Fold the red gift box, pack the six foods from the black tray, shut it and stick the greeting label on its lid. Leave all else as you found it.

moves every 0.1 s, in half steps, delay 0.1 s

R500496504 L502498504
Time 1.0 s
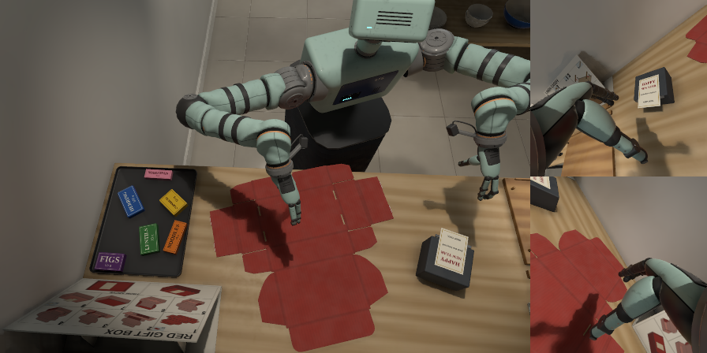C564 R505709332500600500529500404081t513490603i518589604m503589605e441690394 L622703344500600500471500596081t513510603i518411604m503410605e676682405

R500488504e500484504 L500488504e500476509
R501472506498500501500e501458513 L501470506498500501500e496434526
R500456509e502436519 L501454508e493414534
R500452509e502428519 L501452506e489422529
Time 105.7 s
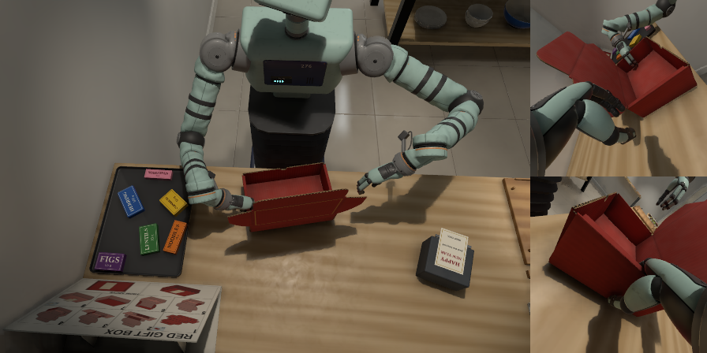C564 R474757346509600499599491493005t512534603i517550604m504553605e426747407 L562725350488599495593513535030t513482605i518439605m504439605e637709408

hold
R498498501500500500500 L447508504490488492500
L397518509478474486500e459512442
L378518511473472484500e436522421
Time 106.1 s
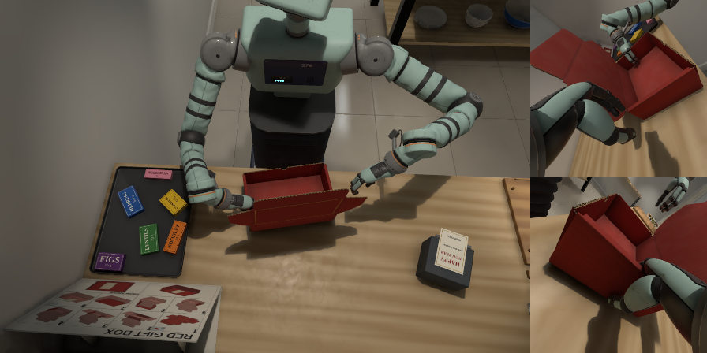C564 R474757346509600499599491493005t512534603i517550604m504553605e426747407 L555727351493599490591511540030t513482605i518439605m504439605e636709406

L377518509474472485500e413528410
Rt506516493m499494497 L387532503475476489500e401538417
L405550492479482492500e402552439
L435570472488490497500e429562475
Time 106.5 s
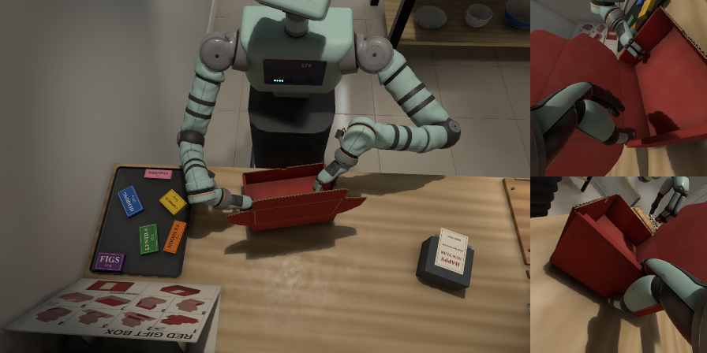C564 R473757346509600499599491493005t512534603i517550604m504553605e426747407 L531734350507596472583510555030t513482605i518439605m504439605e619714388

L468580457e463560506
L490552463498502501500
L498516472498506501500
L498500472498512501500
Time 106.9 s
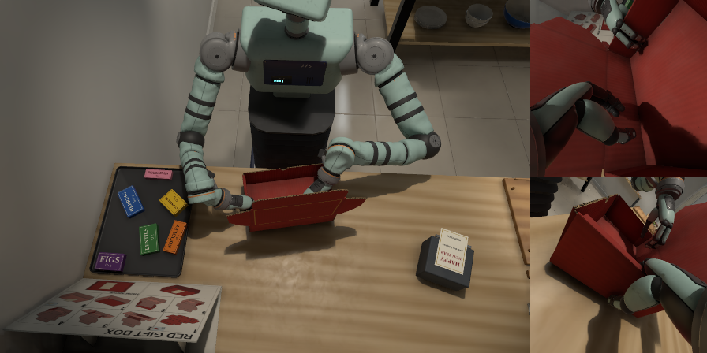C564 R473757346509600499599491493005t512534604i517550605m503553604e426747407 L524747341508595470582511556030t513482605i518439605m504439605e609725385

L498498470498518501500
L497498469498520501500
L495496469498518501500
L495496478500514500500
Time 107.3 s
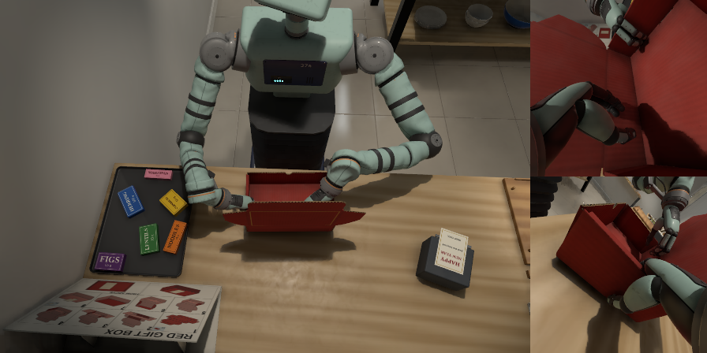C564 R473757346509600499599491493005t513534604i517550605m503552604e426747407 L523747334504595468589511544030t513482605i518439605m504439605e609723384

R501496502 L496494491500510500500m499500500
L497486508
L498478521
L498482516
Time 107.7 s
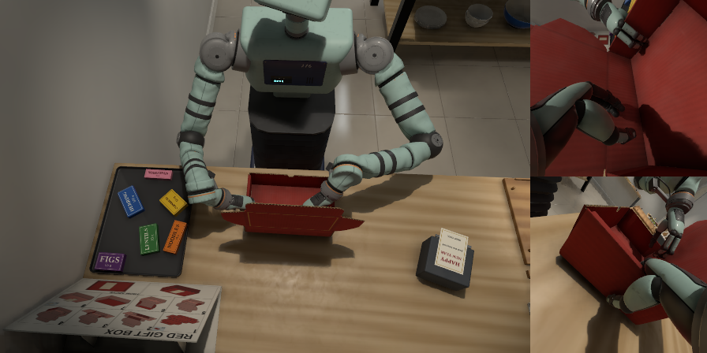C564 R473757346509600499599491493004t514534604i517550605m503551604e426747407 L522745334502595468591511540030t513482605i518439605m503439605e609721384

hold
Lm501500500
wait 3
L502496504
hold
L501496502
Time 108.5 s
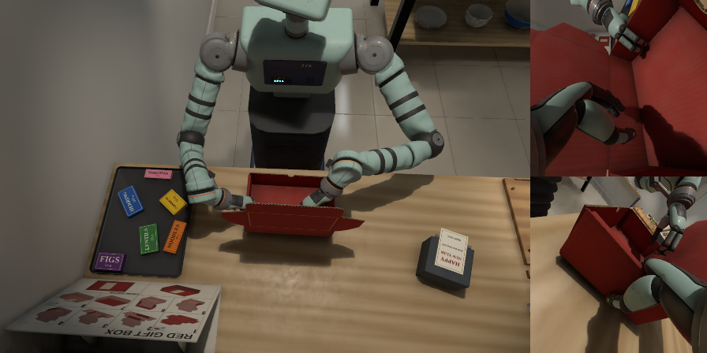C564 R473757346509600499599491493004t514534604i517550605m503551604e426747407 L522744335502595468591511540030t513482605i518439605m504439605e609721383

Rt503516493
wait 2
Rt501508497i500494498m500498499 L501496502t500505500i500495500m500495500
R501494502t501500500i500499500m500499500 L501494502
R501492502t500499500i500501500m500501500
Rt500499500i500502500m500502500 L499494503
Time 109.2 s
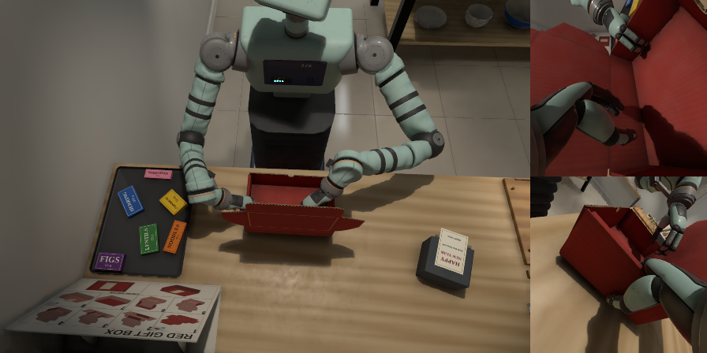C564 R474757346509600499599491493006t513533604i518551605m503552604e426747407 L522744335502595468591511540037t513485605i518436605m504436605e609721383

R499492503t500499500i500502500m500503500 L499492503
R501482506t500498500i500503500m500503500 L501482506
R502442519t500488500i500509500m500509500 L502446519
R500402535t500483500i500514500m500514501 L503410531
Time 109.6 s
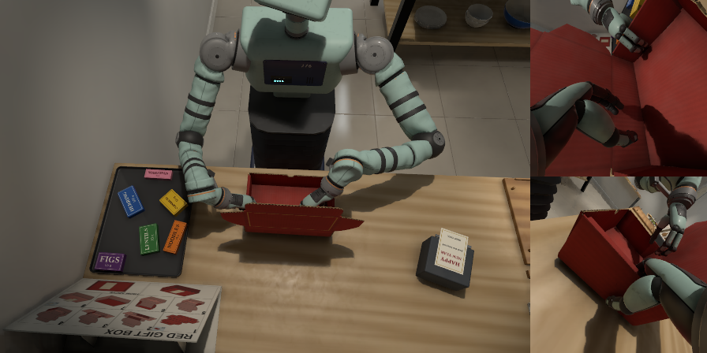C564 R473755347509600499599491493011t513531604i518554605m503555604e425746406 L522742335502595468591511540040t513487605i518435605m504434605e609720383

R490394542500506500500t500479500i500518500m500518501e451450485 L514398540
R475406537502516499500t500479500i500518500m500519501e452454495 L530406542503502501500
R453440523503536501500t500480500i500518500m501519500e449472518 L563442533513504505500
R435474512503554503500t500482499i500516499m501516500e451492542 L594480524522506510500
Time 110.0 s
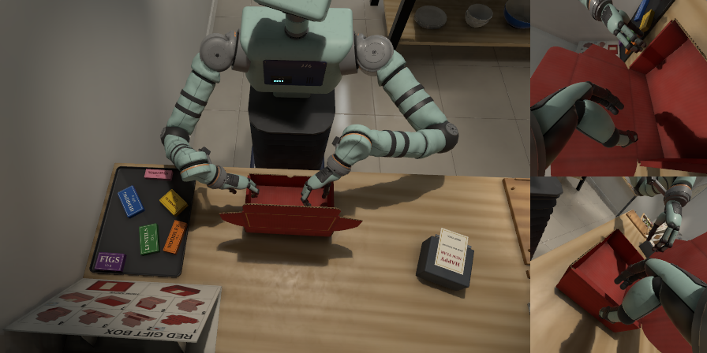C564 R469733354508600498598492483057t513507605i518576605m503577606e411735406 L527721344501595469591512539040t513487605i518435605m504434605e618704384

R424494508505562502500t500486499e453502552 L609502519524506514500e584500579
R419500506503564503500e455502555 L613512517523506512500e575504585
R418502502503564503500e461500555 L612516515525508511500
R416502503503564503500e466496551 L604516512522506510500
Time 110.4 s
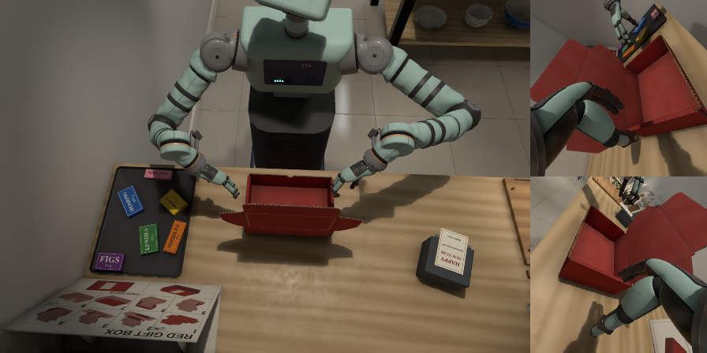C564 R455732355506600498583494445081t513490604i518589604m504589606e403736415 L548722348492598484592513537040t513487605i518435605m504434605e632704398

R416504503504564505500e469494547 L563510509513504505500
R416504503504564505500e471490544 L521502504
R416502503502564505500e474488540 L504498498502500499500
R414502504502564505500e477486537
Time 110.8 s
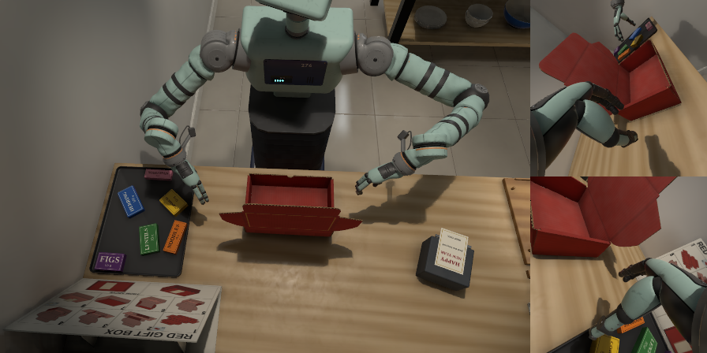C564 R436733356503600499547498412081t513490603i518589604m504589606e395734427 L562725350487599494592514535040t513487605i518435605m504434605e639703409

R414502504502564504500e480486533
R416502503501564502500e483488530
R418504504501564502500e484486523
R416504503501564502500e486484517
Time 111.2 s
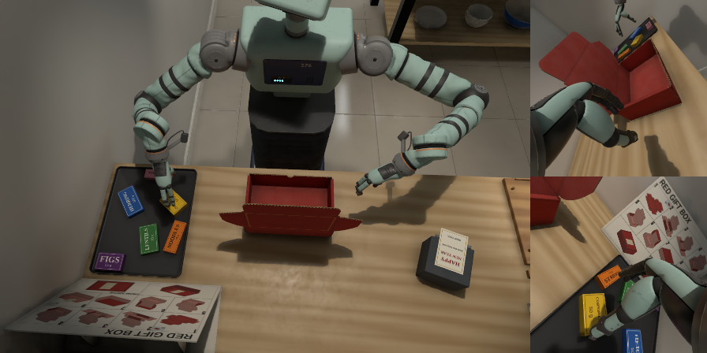C564 R417734356501600499499499400081t513490603i518589604m504589606e390731435 L562725350487599495592514536040t513487605i518435605m504434605e639703408

R413502502499566503500e488484512
R416502503499566503500e490482507
R417504505501564502500e491480500
R417504505501564502500e491480495
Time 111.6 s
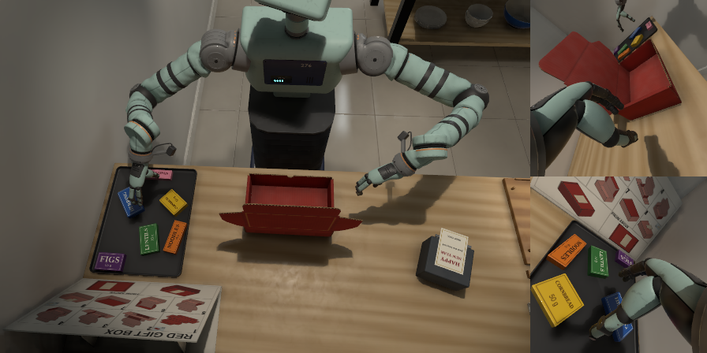C564 R398735356500600499451499413081t513490603i518589604m504589606e387727438 L562725350487599495592514536040t513487605i518435605m504434605e639703408

R416502503501566502500e493480485
R422502502501560502500
R451500502501536502500
R486498502501512502500
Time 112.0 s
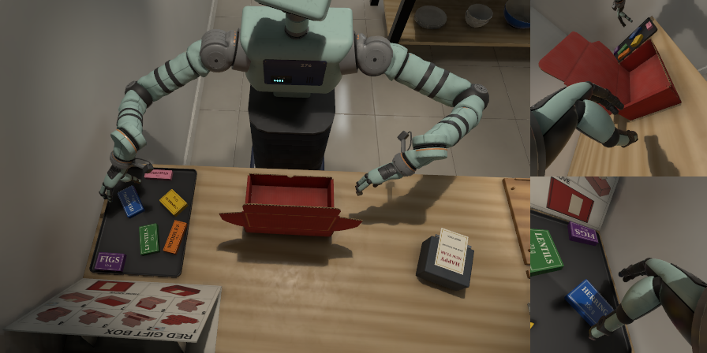C564 R379736356500600500416500445081t513490603i518589604m504589606e386723437 L562725350487599495592514536040t513487605i518435605m504434605e639703408

hold
hold
hold
R501498502
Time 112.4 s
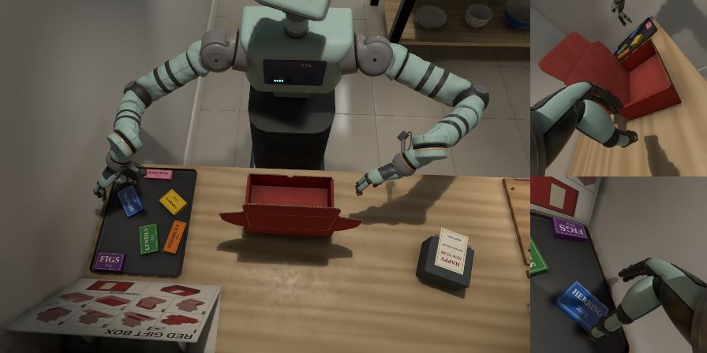C564 R377736356499600500413499450081t513490603i518589604m504589606e385722436 L562725350487599495592514536040t513487605i518435605m504434605e639703408

hold
L501498502
R502496504
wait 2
L501498502
R503518501499502498500t500509501i500495501m500495500
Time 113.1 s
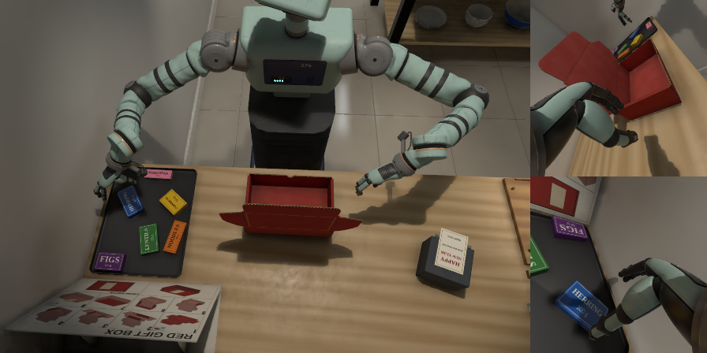C564 R377736356499600500413499450081t513490603i518589604m504589606e385722436 L562725350487599495592514536040t513487605i518435605m504434605e639703408

R505554498
R505570496500502500500t500508501i500495501
R504564498t499506500i500495500m500496500
R503556501t499505500i500495500m500496500
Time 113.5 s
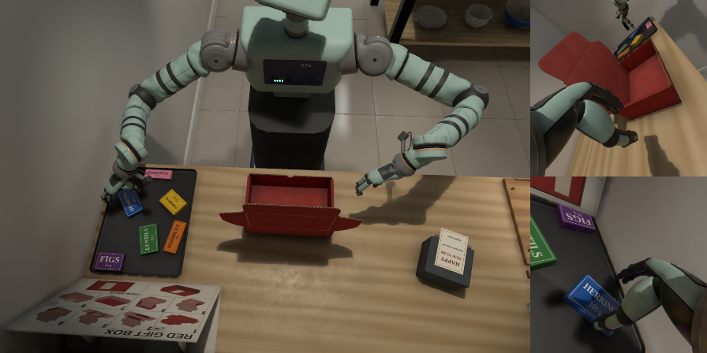C564 R378748355500600500413500451073t513499604i518583606m504585606e387727437 L562725349487599495592514536040t513487605i518435605m504434605e639703408

R503548501t500505500m500496500
R502534504t500505500i500496500m500496500
Rt500506500i500496500m500496500
Rt500505500i500496500m500495500
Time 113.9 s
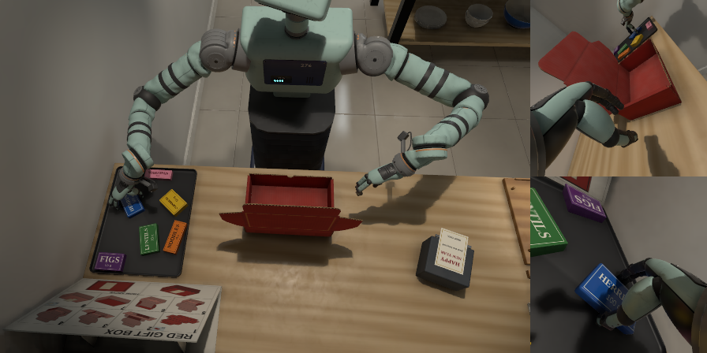C564 R379758356500600500413500451059t513506604i518576606m504579605e389732440 L562725349487599495592514536040t513487605i518435605m504434605e639703408

R501496502t500505500i500496500m500495500
Rt500499500i500496500m500495500
Ri500501500m500495500
Ri500501500m500495500
Rt500501500i500499500m499500500
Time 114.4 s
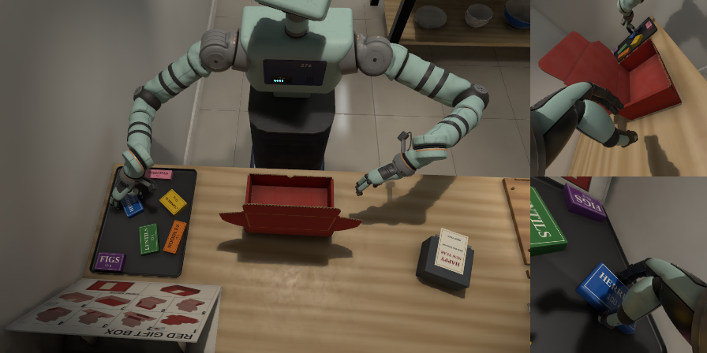C564 R379758356500600500413500451055t513506604i518575605m504572606e389732440 L562725349487599495592514536040t513487605i518435605m504434605e639703408

Rt501510500i500494500m500499500
Rt501517499i500489500m500497499
Rt501521498i500488500m500494499
Rt501519498m500493499
Rt501519497i500487499m500492499
hold
R501488502
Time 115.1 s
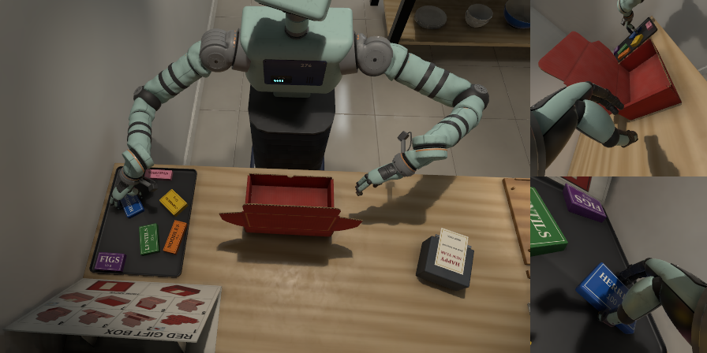C564 R379758356500600500413500451051t513509605i518572606m504573605e389732440 L562725349487599495592514536040t513487605i518435605m504434605e639703408

R501442502
R503392501
R522378499500498500500
R544388500500492500500
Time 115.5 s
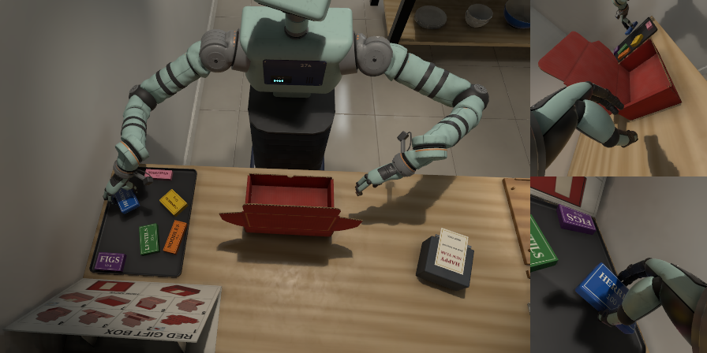C564 R379743355500600500413500451051t513509604i518572606m504572605e388728437 L562725349487599495592514536040t513487605i518435605m504434605e639703408

R582430496500484500500
R616470494500478500500
R626488494500474500500e500464465
R629494495501472497500e506468456
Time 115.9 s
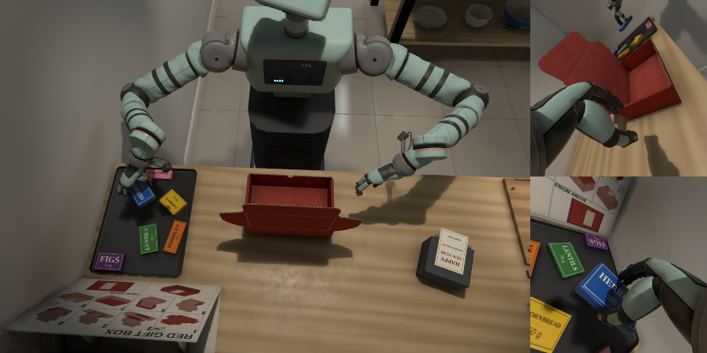C564 R399731354499600499420499440051t513509604i518572606m504572605e386718430 L562725349487599495592514536040t513487605i518435605m504434605e639703408

R631496494501474497500e512466444
R631496494499474498500e518466437
R632494496499474498500e527464429
R632494496500474496500e537466422
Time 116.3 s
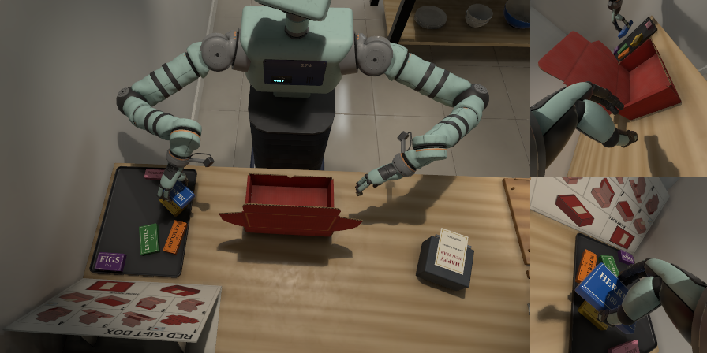C564 R427731352499600499434499425051t513509604i518572606m504572605e388710419 L562725349487599495592514536040t513487605i518435605m504434605e639703408

R632494496500472496500e547466420
R629496495501472497500e558470419
R630494496501474497500e567470420
R632494496499474498500e577480422
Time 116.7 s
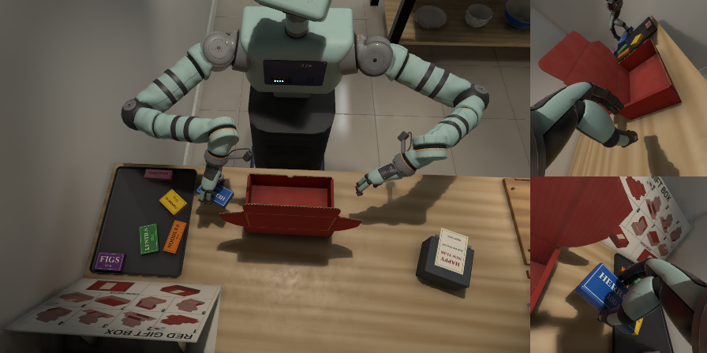C564 R456731351499600500449500414051t513509604i518572606m504572605e398702401 L562725349487599495592514536040t513487605i518435605m504434605e639703408

R632496496499472498500e588496428
R632496496499472498500e597510437
R630494496499474498500e603516445
R630494496501474497500e604520453
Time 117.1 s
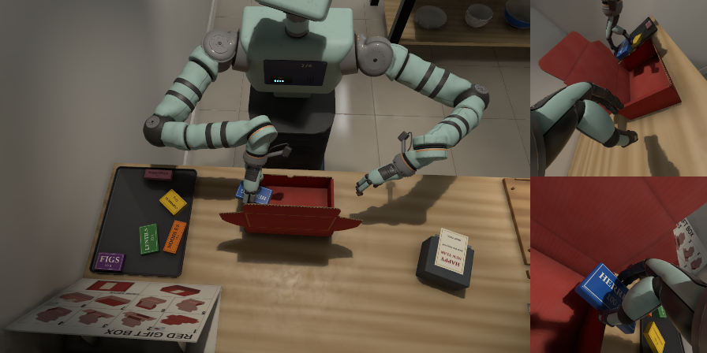C564 R484731349499600500468500405051t513509604i518572606m504572605e417699385 L562725349487599495592514536040t513487605i518435605m504434605e639703408

R630496496499472498500e606526463
R625502496498474496500e606534477
R608530497498478496500
R583564500499482498500
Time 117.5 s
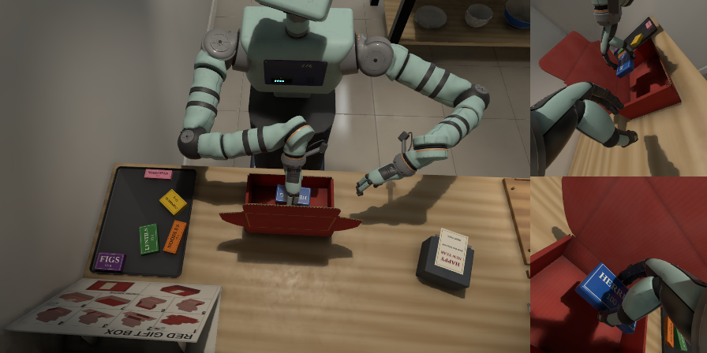C564 R512732347500600501486501401051t513509604i518572606m504572605e440703377 L562725349487599495592514536040t513487605i518435605m504434605e639703408

R545594502
R512610503497496497500
R500586504
R497550503
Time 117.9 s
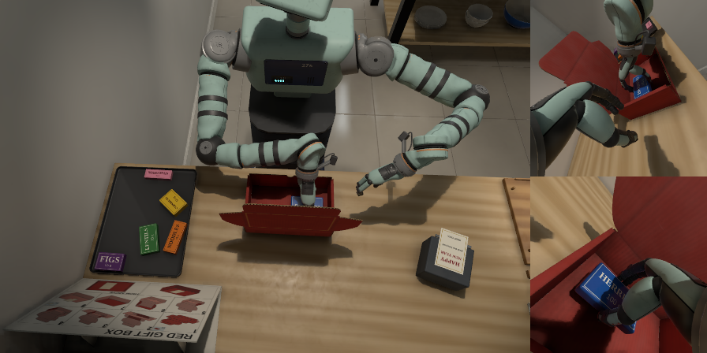C564 R521753347500600500492500400051t513509604i518572606m504572605e449719380 L562725349487599495592514536040t513487605i518435605m504434605e639703408

R500522504
R500504504
R499498503
hold
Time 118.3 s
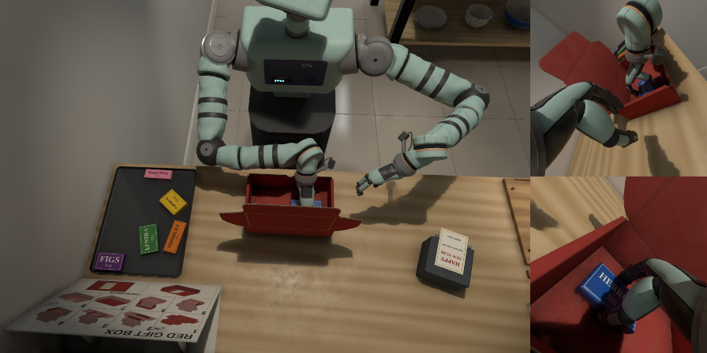C564 R521758347500600500493500400051t513509604i518572606m504572605e448723382 L562725349487599495592514536040t513487605i518435605m504434605e639703409

hold
hold
R497494503
R495494504
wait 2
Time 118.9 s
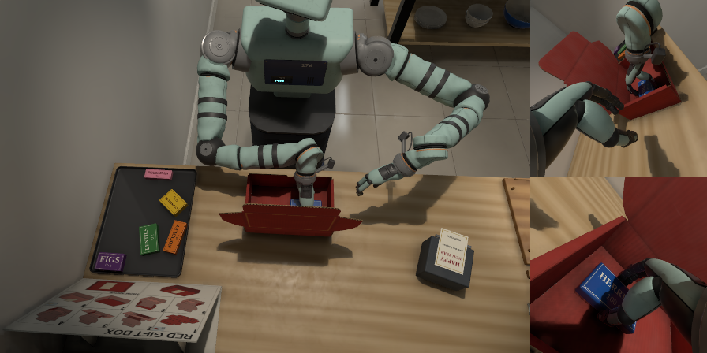C564 R521758347500600500493500400051t513509604i518572606m504572605e448723382 L562725349487599495592514536040t513487605i518435605m504434605e639703408

hold
Rt500510500i499494500m500496500
R499494503t501500500i500499500m500499500
R499490503t500499500i500501500m500501500
R498480501t500499500i500502500m500502500
R498436501t500499500i500503500m500503500
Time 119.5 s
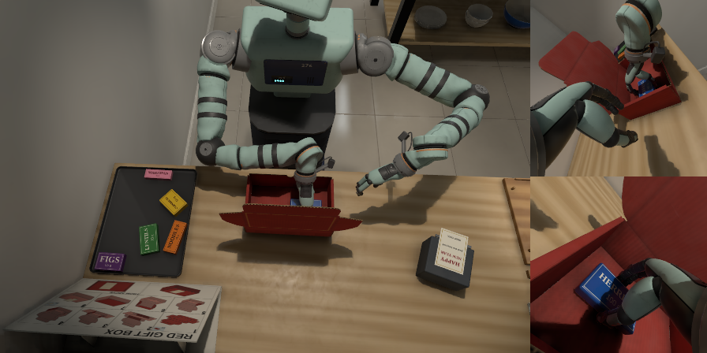C564 R521757347500600500493500400054t513506605i518573606m504573606e448723382 L562725349487599495592514536040t513487605i518435605m504434605e639703408

R495392502t500498500i500503500m500503500
R474386505500504500500t500491500i500508500m500508500
R446400507501510502500t500486500i500510500m500513500
R407442509503516501500t500486498i500509499m500512499
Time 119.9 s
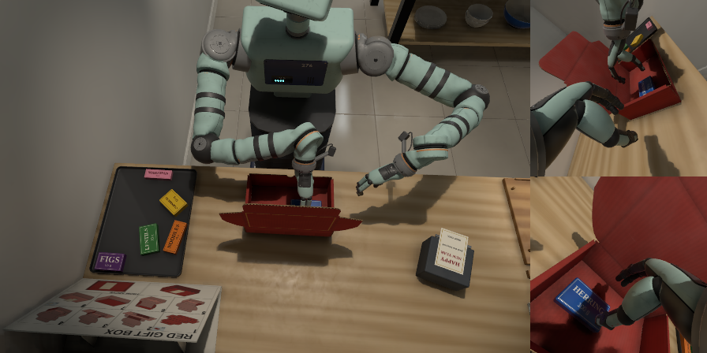C564 R517736348501600499490499400066t513501605i518580606m504579606e447712378 L562725349487599495592514536040t513487605i518435605m504434605e639703408

R380482510502522499500i500507498m500508499e401474518
R367502512500526500500e393480531
R367504512501526502500t500498500m500501500e388468539
R369506511503524503500e393476550
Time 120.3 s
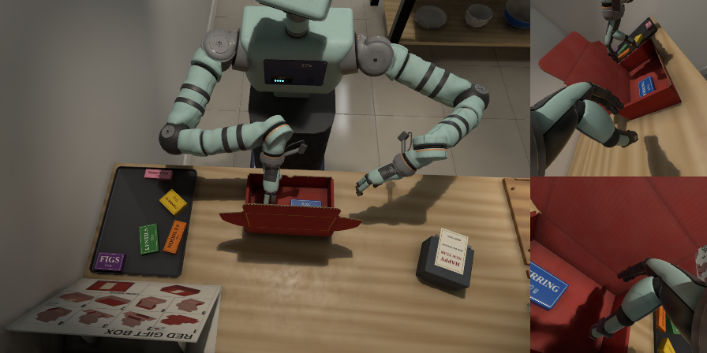C564 R491732349501600499474499403081t513490603i518585606m504590605e427703381 L562725349487599495592514536040t513487605i518435605m504434605e639703408

R369504511503526501500e403490561
R367506512501526502500e407498572
R367506512501524502500e414498578
R367506512501526502500e423496583
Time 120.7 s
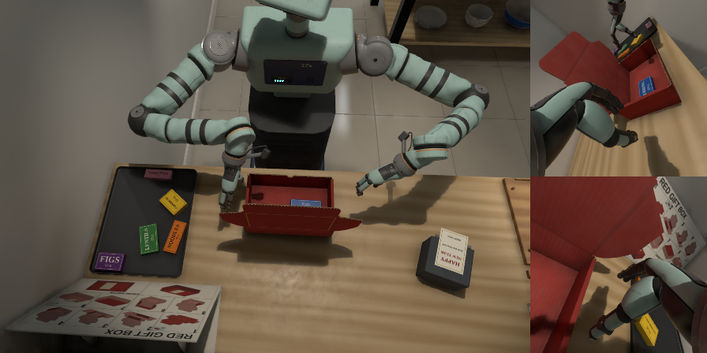C564 R459734351501600499455500411081t513489603i518585605m504590605e399700399 L562725349487599495592514536040t513487605i518435605m504434605e639703409

R366506510501526502500e432494588
R369504511501524502500e442492590
R372506512501524502500e453492585
R371504510501526502500e460482582
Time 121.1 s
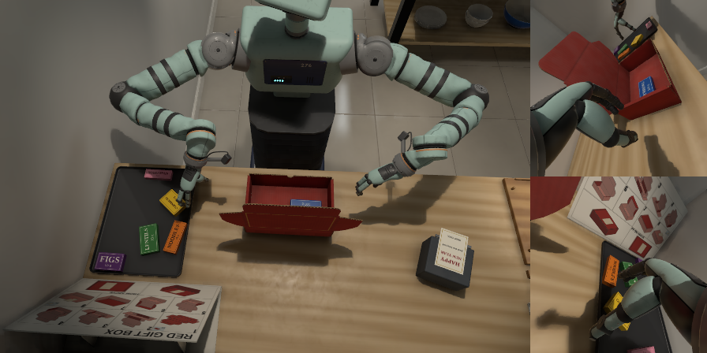C564 R430736353501600500439500421081t513489603i518585605m504590605e386698419 L562725350487599495592514536040t513487605i518435605m504434605e639703409

R380502510501524502500
R426500507499514503500
R476498504
hold
